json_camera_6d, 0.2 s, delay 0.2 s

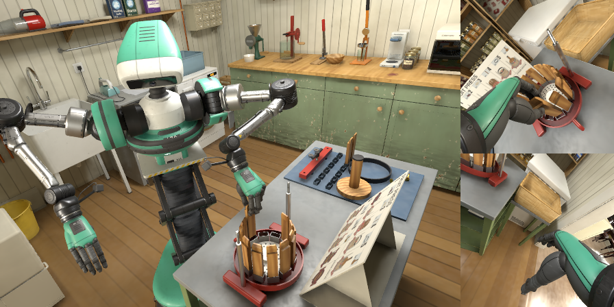R -420 318 876, 10 86 50, 63 34 -70, 96, tips 15 -12 123, 21 105 125, 4 106 125, -12 107 122, -28 104 102. L 64 182 908, 11 86 51, -55 -37 75, 9, tips 15 -35 125, 24 -59 125, 7 -59 126, -10 -43 56, -22 -41 51. Base. Camera 808, -10 -86 -50
{"right": {"position": [-0.420, 0.318, 0.876], "rotation": [0.771, -0.383, 0.509, 0.629, 0.335, -0.701], "gripper": 0.096, "thumb": [0.015, -0.012, 0.123], "index": [0.021, 0.105, 0.125], "middle": [0.004, 0.106, 0.125], "ring": [-0.012, 0.107, 0.122], "little": [-0.028, 0.104, 0.102]}, "left": {"position": [0.064, 0.182, 0.908], "rotation": [-0.824, 0.363, -0.434, -0.555, -0.368, 0.746], "gripper": 0.009, "thumb": [0.015, -0.035, 0.125], "index": [0.024, -0.059, 0.125], "middle": [0.007, -0.059, 0.126], "ring": [-0.010, -0.043, 0.056], "little": [-0.022, -0.041, 0.051]}, "base": [0.000, 0.000, 0.000]}

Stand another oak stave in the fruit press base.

{"right": {"position": [-0.420, 0.318, 0.876], "rotation": [0.771, -0.382, 0.509, 0.629, 0.335, -0.701], "gripper": 0.096, "thumb": [0.015, -0.012, 0.123], "index": [0.021, 0.105, 0.125], "middle": [0.004, 0.106, 0.125], "ring": [-0.013, 0.107, 0.122], "little": [-0.028, 0.104, 0.102]}, "left": {"position": [0.065, 0.187, 0.915], "rotation": [-0.836, 0.356, -0.419, -0.538, -0.375, 0.755], "gripper": 0.000, "thumb": [0.016, -0.049, 0.120], "index": [0.023, -0.053, 0.123], "middle": [0.006, -0.051, 0.123], "ring": [-0.010, -0.043, 0.056], "little": [-0.021, -0.041, 0.051]}, "base": [0.000, 0.000, 0.000]}
